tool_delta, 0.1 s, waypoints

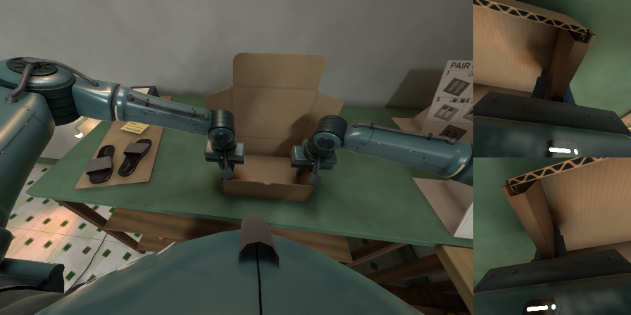R 214 455 343, 3 98 21, -100 1 9, 9. L -31 452 363, 2 98 21, -99 0 10, 20. Base. Head 5 48. Camera 481, 0 74 67, 100 0 0

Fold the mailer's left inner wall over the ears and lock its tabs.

R501500506502500500497 L498500500499500500501 B500500500 E499500
